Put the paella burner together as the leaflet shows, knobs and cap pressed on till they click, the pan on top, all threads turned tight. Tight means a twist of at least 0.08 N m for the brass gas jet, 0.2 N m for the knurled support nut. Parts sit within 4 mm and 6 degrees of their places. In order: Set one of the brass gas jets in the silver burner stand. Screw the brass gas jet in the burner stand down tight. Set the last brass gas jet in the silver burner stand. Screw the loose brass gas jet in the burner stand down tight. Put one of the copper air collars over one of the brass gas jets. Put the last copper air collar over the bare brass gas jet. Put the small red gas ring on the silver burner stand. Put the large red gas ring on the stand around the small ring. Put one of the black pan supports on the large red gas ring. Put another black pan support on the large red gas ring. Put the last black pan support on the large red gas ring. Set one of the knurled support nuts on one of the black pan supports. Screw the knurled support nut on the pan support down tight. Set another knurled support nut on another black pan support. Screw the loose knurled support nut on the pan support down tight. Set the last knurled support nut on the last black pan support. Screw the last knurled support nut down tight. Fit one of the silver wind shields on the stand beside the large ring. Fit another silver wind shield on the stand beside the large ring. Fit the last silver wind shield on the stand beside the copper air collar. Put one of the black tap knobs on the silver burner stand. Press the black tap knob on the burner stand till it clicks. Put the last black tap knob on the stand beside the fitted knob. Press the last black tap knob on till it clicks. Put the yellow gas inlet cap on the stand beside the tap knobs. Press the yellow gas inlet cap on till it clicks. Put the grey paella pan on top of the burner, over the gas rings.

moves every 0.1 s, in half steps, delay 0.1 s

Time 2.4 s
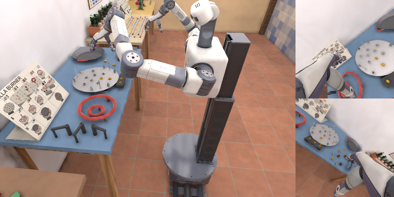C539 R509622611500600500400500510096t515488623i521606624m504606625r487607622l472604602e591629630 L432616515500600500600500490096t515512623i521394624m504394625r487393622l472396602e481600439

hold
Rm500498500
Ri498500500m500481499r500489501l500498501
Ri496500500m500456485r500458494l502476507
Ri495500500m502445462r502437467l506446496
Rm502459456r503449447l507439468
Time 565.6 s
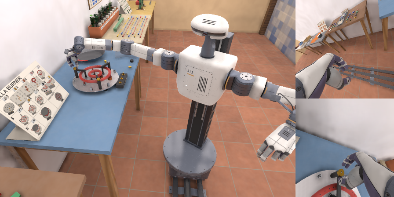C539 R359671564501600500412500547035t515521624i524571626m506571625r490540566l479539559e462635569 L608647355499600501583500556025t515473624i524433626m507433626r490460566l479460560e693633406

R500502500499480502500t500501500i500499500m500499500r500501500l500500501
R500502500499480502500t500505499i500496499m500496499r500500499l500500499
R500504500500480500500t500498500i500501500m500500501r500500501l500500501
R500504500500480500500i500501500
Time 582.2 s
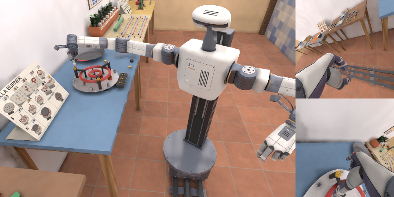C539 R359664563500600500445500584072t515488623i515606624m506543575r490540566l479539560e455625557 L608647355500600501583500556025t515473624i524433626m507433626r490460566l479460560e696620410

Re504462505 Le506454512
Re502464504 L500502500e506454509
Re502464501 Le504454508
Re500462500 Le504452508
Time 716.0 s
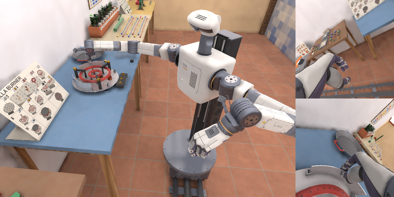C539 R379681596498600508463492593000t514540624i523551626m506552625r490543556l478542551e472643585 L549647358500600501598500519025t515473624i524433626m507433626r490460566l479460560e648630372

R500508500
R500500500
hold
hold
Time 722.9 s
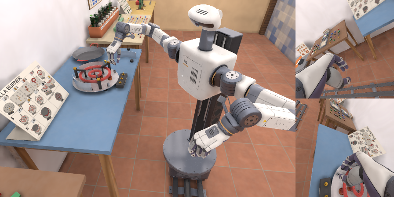C539 R444647534500600500437500423017t515531624i524563625m506562625r490541566l478539560e507619617 L549647358500600501598500519025t515473624i524433626m507433626r490460566l479460560e651619374

Re511452506 Le510454507
Re509454504 Le508454506
Re508458503 Le508456506
Re506462502 L500500500e506462505
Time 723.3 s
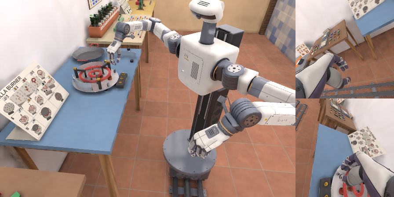C539 R444647534500600500437500423017t515531624i524563625m506562625r490541566l478539560e509610618 L549647358500600501598500519025t515473624i524433626m507433626r490460566l479460560e653610376

R500500500e504470501 Le505470504
R500498500e503476500 L500498500
Re500486500 Le502486501
hold
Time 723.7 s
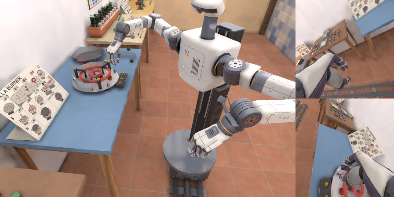C539 R444647535500600500437500423017t515531624i524563625m506562625r490541566l478539560e510605618 L549647358500600501598500519025t515473624i524433626m507433626r490460566l479460560e653605376

hold
hold
hold
hold
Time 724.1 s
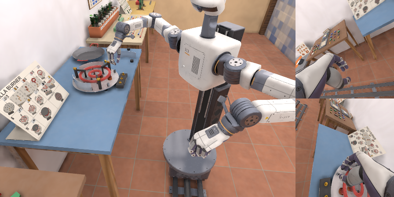C539 R444647534500600500437500423017t515531624i524563625m506562625r490541566l478539560e510605618 L549647358500600501598500519025t515473624i524433626m507433626r490460566l479460560e653605376

B500500498
B500500494
B500500488
B500500481
B500500474
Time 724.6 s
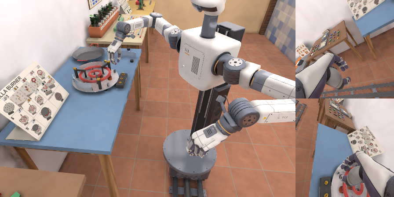C539 R446647539500600500434500425017t515531624i524563625m506562625r490541566l478539560e514605620 L544647360500600501599500515025t515473624i524433626m507433626r490460566l479460560e649605374

B500500468
B500500462
B500500456
B500500451
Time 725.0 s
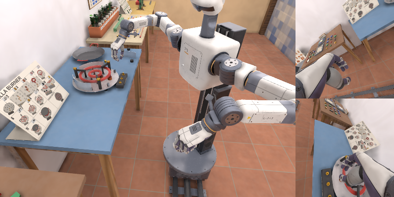C539 R451647554500600500426500432017t515531624i524563625m506562625r490541566l478539560e527605627 L529647365500600501600500505025t515473624i524433626m507433626r490460566l479460560e635605368

B500500446
B500500441
B500500437
B500500431
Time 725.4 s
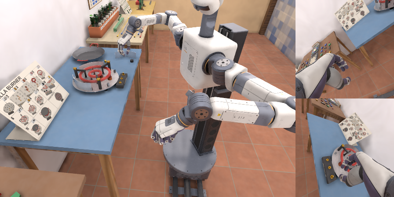C539 R462647577500600500416500446017t515531624i524563625m506562625r490541566l478539560e550605636 L507647377500600501599500488025t515473624i524433626m507433626r490460566l479460560e612605362

B500500428
B500500424
B500500422
B500500418
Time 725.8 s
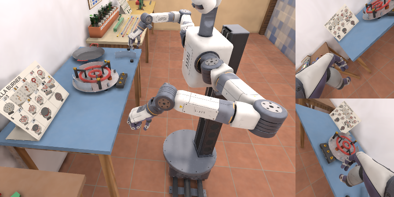C539 R482647602500600500406500466017t515531624i524563625m506562625r490541566l478539560e581605640 L482647397501600501594500466025t515473624i524433626m507433626r490460566l479460560e581605360

B500500416
B500500415
B500500414
B500500413
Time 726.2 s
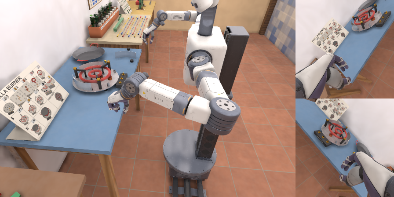C539 R506647623500600500401500487017t515531624i524563625m506562625r490541566l478539560e616605638 L462647423501600501584500446025t515473624i524433626m507433626r490460566l479460560e546605365

B500500411
B500500412
B500500413
B500500414
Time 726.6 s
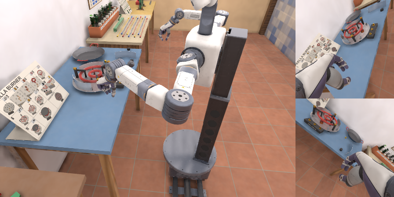C539 R541647639500600500401500513017t515531624i524563625m506562625r490541566l478539560e650605625 L446647457501600501568500426025t515473624i524433626m507433626r490460566l479460560e513605381

B500500416
B500500417
B500500421
B500500424
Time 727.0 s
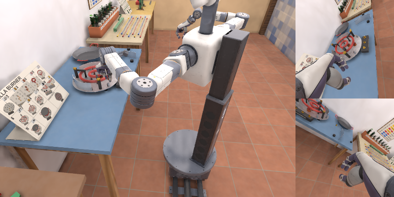C539 R581647647500600500408500539017t515531624i524563625m506562625r490541566l478539560e679605606 L440647497501600500545500411025t515473624i524433626m507433626r490460566l479460560e486605402

B500500427
B500500430
B500500435
B500500439
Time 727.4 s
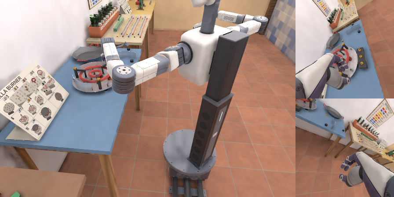C539 R607647645500600500417500556017t515531624i524563625m506562625r490541566l478539560e699605585 L442647524501600500528500404025t515473624i524433626m507433626r490460566l479460560e468605425

B500500444
B500500449
B500500454
B500500460
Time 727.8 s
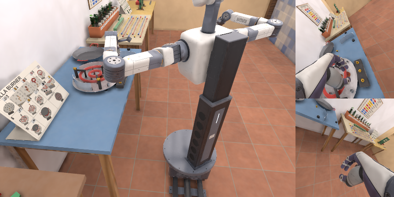C539 R631647640500600500427500568017t515531624i524563625m506562625r490541566l478539560e710605567 L448647547501600500512500401025t515473624i524433626m507433626r490460566l479460560e458605444

B500500466
B500500473
B500500479
B500500485
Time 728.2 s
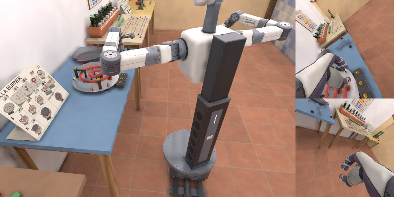C539 R644647635500600500434500575017t515531624i524563625m506562625r490541566l478539560e716605556 L454647561501600500502500400025t515473624i524433626m507433626r490460566l479460560e454605455

B500500491
hold
hold
hold
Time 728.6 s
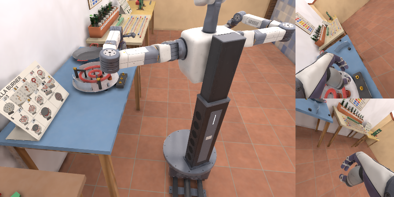C539 R647647634500600500435500576017t515531624i524563625m506562625r490541566l478539560e717605554 L455647563501600500500500400025t515473624i524433626m507433626r490460566l479460560e453605457

hold
hold
L497510530500500503500t500498500i500502500m499502500
L496518562501502508500t501490498i499505499m499505498r500500499l500500499
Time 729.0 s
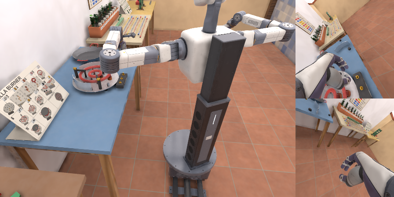C539 R647647634500600500435500576017t515531624i524563625m506562625r490541566l478539560e717605554 L454648567500600500500500400023t515472624i524434626m506434626r490460566l479460560e452605459

L492528590502502511500t501496499i500503499m500503499r500499500l500501500
L490532603503502512500t501488497i499506498m500506498r500499498l500500498
L490534606505502514500t499504501i500499501m500499501r500500501l500500501
L493532605505502514500m500498501
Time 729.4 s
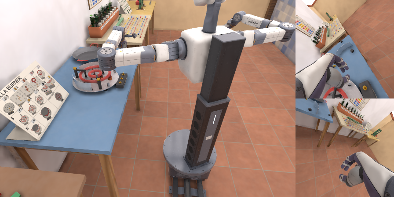C539 R646647634500600500435500576017t515531624i524563625m506562625r490541566l478539560e717605554 L452653585492600502499502400010t516464622i523439624m506439624r490459565l479461559e445612478

L491532604505500514500
L490532606505500514500t500503501
L490534606505500514500e498528599
L490534606503502515500
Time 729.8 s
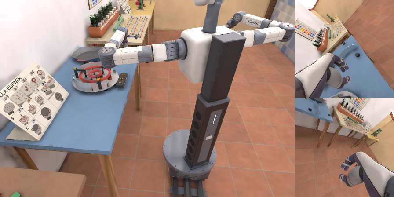C539 R646647634500600500435500576017t515531624i524563625m506562625r490541566l478539560e717605554 L451661609483598505498505400020t515471624i523436626m506436625r490460566l478461560e443620499

L490532606503502515500
L490532606505502514500
L490532606505500514500
L490532606505500514500
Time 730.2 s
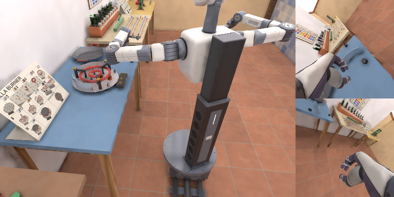C539 R647647634500600500435500576017t515531624i524563625m506562625r490541566l478539560e717605554 L449667630474596508497507400020t515471625i523436626m506436625r490460566l478461560e447625519

L490532606506500515500
L488532604506500515500e540512593
L490534606505502514500
L490530603505502514500
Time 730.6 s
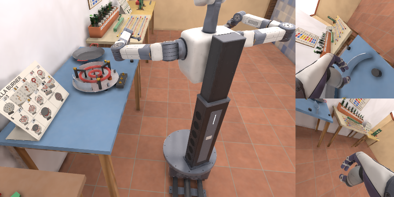C539 R647647634500600500435500576017t515531624i524563625m506562625r490541566l478539560e717605554 L447673649466594510495509401020t515471625i523436626m506436625r490460566l479461560e456628538

L491528588505500514500
L492520570504500511500
L494510538
hold
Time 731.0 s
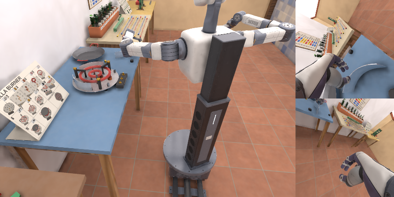C539 R647647634500600500435500576017t515531624i524563625m506562625r490541566l478539560e717605554 L446678664460591512494511401020t515471625i523436626m506436625r490460566l479461560e466630552

hold
L498500499
hold
L499510502
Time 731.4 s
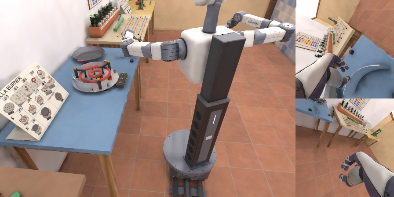C539 R647647634500600500435500576017t515531624i524563625m506562625r490541566l478539560e717605554 L446677664460591513494511401020t515471625i523436626m506436625r490460566l479461560e466630552

L499524502500498500500
L499538502
L500544500
L500540500
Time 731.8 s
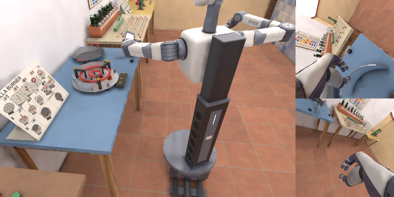C539 R647647634500600500435500576017t515531624i524563625m506562625r490541566l478539560e717605554 L445685664460591512495511401020t515471625i523436626m506436625r490460566l479461560e468633553

L500532500
L500520500502500501500
hold
L500502500
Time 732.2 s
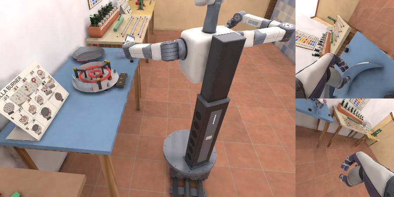C539 R647647634500600500435500576017t515531624i524563625m506562625r490541566l478539560e717605554 L445689664460591513495512401020t515471625i523436626m506436625r490460566l479461560e469635553

hold
hold
Lt500494500i500506500m500505500
hold
Lt500494500i500507500m500505500
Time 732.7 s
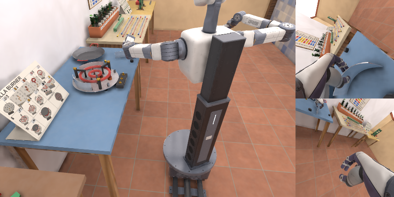C539 R647647634500600500435500576017t515531624i524563625m506562625r490541566l478539560e717605554 L445689664460591513495512401011t515466625i523441626m506440625r490460566l479461560e469635553

Lt500495500i500507500m500505500
Lt500495500i500507500m500505500
Lt500495500i500506499m500505500
Lt500495500m500505500
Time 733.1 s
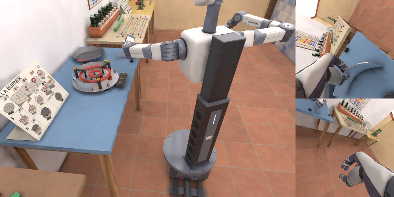C539 R647647634500600500435500576017t515531624i524563625m506562625r490541566l478539560e717605554 L445689664460591513495512401000t515462625i524447626m506445625r490460566l479461560e469635553

Lt500496498i500504498m500501499l500500499
Lt501490496i499506498m500503498r500500498l500500498
Lt502484493i498509497m499506496r500500497l501500497
Lt502483493r500500497
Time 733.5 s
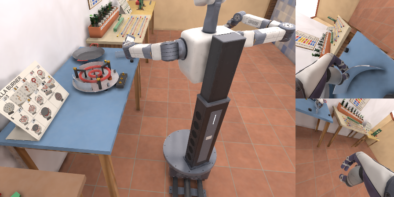C539 R647647634500600500435500576017t515531624i524563625m506562625r490541566l478539560e717605554 L445689664460591513495512401000t515460624i524449626m506446625r490460565l479461558e469635553

Li497510496m499507496r500500497l501499497
L501484496500502500500r500500497
L500456487500506500500r500500497l500500498
L495432466500514500500r500500497l500500498e452468454
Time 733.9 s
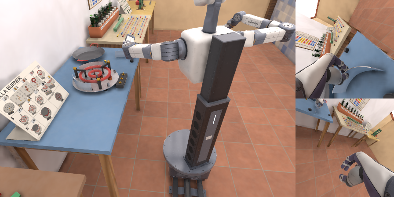C539 R647647634500600500435500576017t515531624i524563625m506562625r490541566l478539560e717605554 L445685663460591513493512401000t515460624i525450625m506447624r490460561l479460555e467634551

L494426438500524500500
L493438417500532500500r500499497l500499498
L493456407498536499500
L493470404498538499500
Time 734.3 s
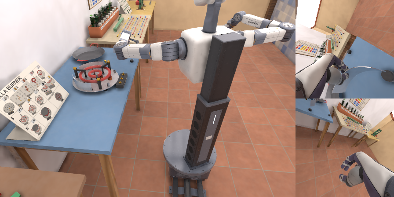C539 R647647634500600500435500576017t515531624i524563625m506562625r490541566l478539560e717605554 L444673649463590521474512404000t515460624i525450625m506447624r490459558l479459553e454629534

L493478404498538499500t503483494r499499498l500499498
L493478404498538499500
L493478404498540499500
L491478406500540500500r500498499
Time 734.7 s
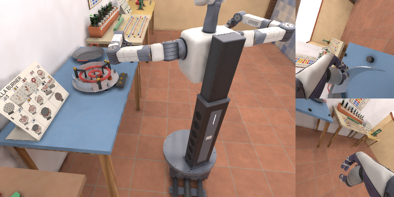C539 R647647634500600500435500576017t515531624i524563625m506562625r490541566l478539560e717605554 L443668630470591530449511414000t515460624i525450625m506447624r490459556l478458551e446626515

L491480406498540499500
L491478406498538499500
L491478406498538499500
L493478404501540498500
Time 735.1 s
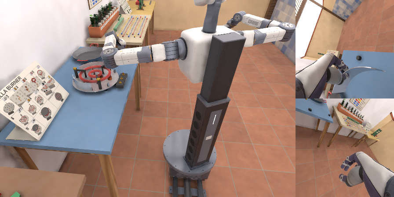C539 R647647634500600500435500576017t515531624i524563625m506562625r490541566l478539560e717605554 L441664611478591536428510431000t515460624i525450625m506447624r490457556l478458551e444623498

L491478406500540497500
L491478406498538499500
L490478407498538499500
L490478407500538500500
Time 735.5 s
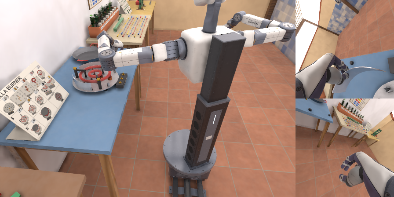C539 R647647634500600500435500576017t515531624i524563625m506562625r490541566l478539560e717605554 L440659592489591541413511453000t515460624i525450625m506447624r490457556l478458551e444619486

L490478407500538500500
L491482406498540499500
L491488406498540499500
L489502406498538499500
